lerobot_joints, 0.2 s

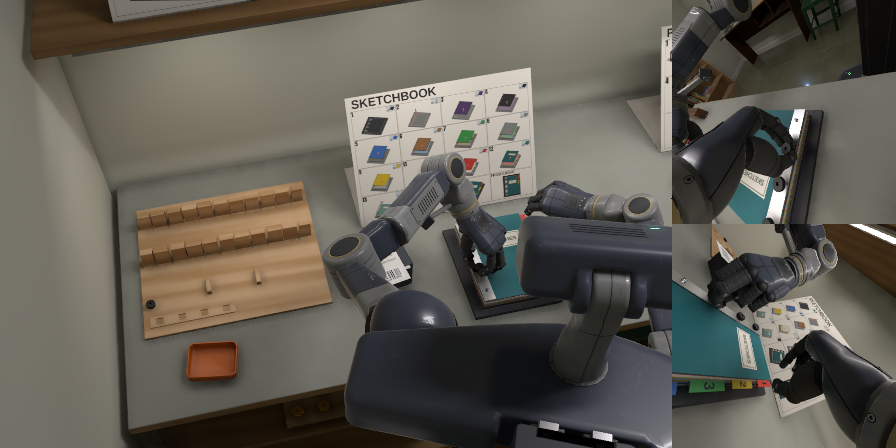R joints 2 49 -19 42 78 -61 -98, 659 27 97, 38 41 -83, 4 89 45, 9, tips 15 30 124, 15 64 126, 6 44 74, -10 40 66, -21 39 60. L joints 26 64 -73 49 97 -89 -98, 530 132 61, 0 0 -100, 43 90 0, 14, tips 20 -34 124, 24 -61 125, 6 -64 125, -10 -42 56, -22 -42 51. Torso joints 602. Base. Camera -494 141 1422, 61 18 -77, 23 -97 -4
{"right_j1.pos": 1.7, "right_j2.pos": 48.6, "right_j3.pos": -18.9, "right_j4.pos": 41.9, "right_j5.pos": 78.3, "right_j6.pos": -60.6, "right_j7.pos": -98.3, "right_grip.pos": 10, "right_thumb_x.pos": 14.9, "right_thumb_y.pos": 29.6, "right_thumb_z.pos": 124.2, "right_index_x.pos": 15.2, "right_index_y.pos": 63.6, "right_index_z.pos": 125.5, "right_middle_x.pos": 6.4, "right_middle_y.pos": 43.8, "right_middle_z.pos": 74.1, "right_ring_x.pos": -9.6, "right_ring_y.pos": 40.0, "right_ring_z.pos": 66.2, "right_little_x.pos": -21.3, "right_little_y.pos": 39.3, "right_little_z.pos": 59.6, "left_j1.pos": 26.4, "left_j2.pos": 64.4, "left_j3.pos": -73.2, "left_j4.pos": 48.8, "left_j5.pos": 96.7, "left_j6.pos": -88.8, "left_j7.pos": -97.6, "left_grip.pos": 14, "left_thumb_x.pos": 19.9, "left_thumb_y.pos": -33.5, "left_thumb_z.pos": 123.7, "left_index_x.pos": 23.7, "left_index_y.pos": -61.1, "left_index_z.pos": 125.0, "left_middle_x.pos": 6.0, "left_middle_y.pos": -63.8, "left_middle_z.pos": 124.7, "left_ring_x.pos": -9.9, "left_ring_y.pos": -42.0, "left_ring_z.pos": 56.1, "left_little_x.pos": -21.6, "left_little_y.pos": -41.5, "left_little_z.pos": 51.3, "t1.pos": 601.8, "forward.pos": 0.0, "left.pos": 0.0, "turn_left.pos": 0.0}

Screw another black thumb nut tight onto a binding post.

{"right_j1.pos": 1.7, "right_j2.pos": 48.6, "right_j3.pos": -18.9, "right_j4.pos": 41.9, "right_j5.pos": 78.3, "right_j6.pos": -60.6, "right_j7.pos": -98.3, "right_grip.pos": 9, "right_thumb_x.pos": 14.9, "right_thumb_y.pos": 29.9, "right_thumb_z.pos": 124.2, "right_index_x.pos": 15.5, "right_index_y.pos": 63.7, "right_index_z.pos": 125.7, "right_middle_x.pos": 6.4, "right_middle_y.pos": 43.7, "right_middle_z.pos": 74.1, "right_ring_x.pos": -9.6, "right_ring_y.pos": 40.0, "right_ring_z.pos": 65.8, "right_little_x.pos": -21.1, "right_little_y.pos": 39.3, "right_little_z.pos": 59.7, "left_j1.pos": 26.3, "left_j2.pos": 64.4, "left_j3.pos": -73.2, "left_j4.pos": 48.8, "left_j5.pos": 96.7, "left_j6.pos": -88.9, "left_j7.pos": -97.6, "left_grip.pos": 19, "left_thumb_x.pos": 18.2, "left_thumb_y.pos": -31.3, "left_thumb_z.pos": 123.6, "left_index_x.pos": 23.0, "left_index_y.pos": -62.2, "left_index_z.pos": 124.9, "left_middle_x.pos": 6.0, "left_middle_y.pos": -66.8, "left_middle_z.pos": 124.8, "left_ring_x.pos": -10.3, "left_ring_y.pos": -42.5, "left_ring_z.pos": 56.0, "left_little_x.pos": -21.1, "left_little_y.pos": -41.5, "left_little_z.pos": 51.3, "t1.pos": 601.8, "forward.pos": 0.1, "left.pos": 0.0, "turn_left.pos": 0.0}
